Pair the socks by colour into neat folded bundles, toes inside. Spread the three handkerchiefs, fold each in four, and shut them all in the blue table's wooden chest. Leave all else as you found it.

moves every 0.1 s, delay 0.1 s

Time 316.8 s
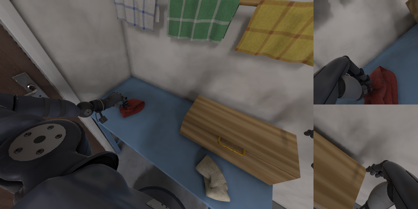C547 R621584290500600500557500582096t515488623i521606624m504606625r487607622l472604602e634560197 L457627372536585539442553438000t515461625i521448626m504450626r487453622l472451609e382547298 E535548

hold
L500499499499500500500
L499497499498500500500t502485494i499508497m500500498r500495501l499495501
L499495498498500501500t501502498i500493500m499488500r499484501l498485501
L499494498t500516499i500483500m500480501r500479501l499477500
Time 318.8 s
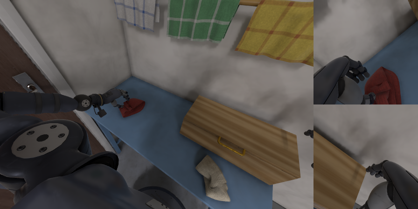C547 R621584290500600500557500582096t515488623i521606624m504606625r487607622l472604602e634560197 L456621371527591531441541431036t515479624i521428625m504427625r488427622l473425609e382540295 E535548

L503495502494497505500
L503495503493496505500
L503496503493496506500
L503495504493496506500
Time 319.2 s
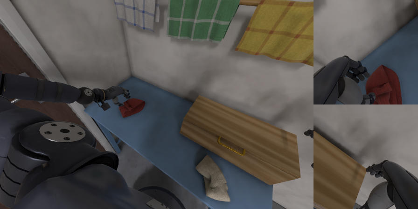C547 R621584290500600500557500582096t515488623i521606624m504606625r487607622l472604602e634560197 L456619372518596523441529424036t515479624i521428625m504427625r488427622l473425609e388527304 E535548

L503496504492496506500
L503497504491496506500
L503498505491496507500
L505498506490495507500
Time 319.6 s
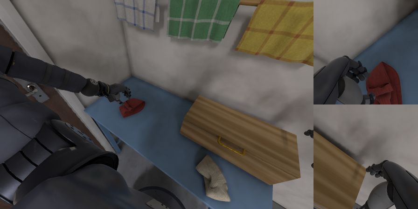C547 R621584290500600500557500582096t515488623i521606624m504606625r487607622l472604602e634560197 L457618374507599511444513418036t515479624i521428625m504427625r488427622l473425609e400514314 E535548

L506499506490495507500
L505500506490495507500
L505501507489494506500
L505501508489494506500
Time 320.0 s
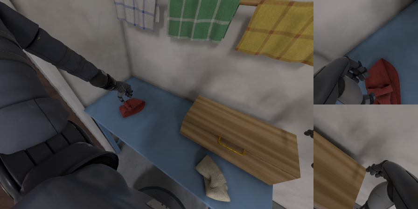C547 R621584290500600500557500582096t515488623i521606624m504606625r487607622l472604602e634560197 L459618376497600494451493413036t515479624i521428625m504427625r488427622l473425609e420501325 E535548

L505502508489495506500
L505502507490495505500
L504501506492495504500
L502501504494497503500
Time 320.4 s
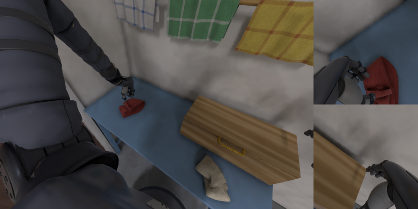C547 R621584290500600500557500582096t515488623i521606624m504606625r487607622l472604602e634560197 L461618378490597479459476412036t515479624i521428625m504427625r488427622l473425609e441497332 E535548

hold
hold
hold
L500500500
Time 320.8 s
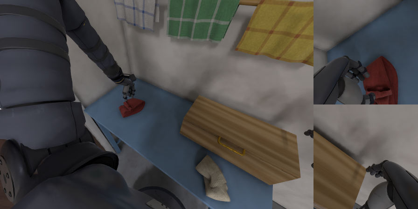C547 R621584290500600500557500582096t515488623i521606624m504606625r487607622l472604602e634560197 L461619379489596476460474412036t515479624i521428625m504427625r488427622l473425609e445496333 E535548

Lt500502500i500498500m500499500r500498500l500498500
L502500502501501500500t500510500i500490500m500490500r500490500l500490500
L505500504503503499500t500513500i500487500m500488500r500487500
L508501505505505497500m500490500l500494500
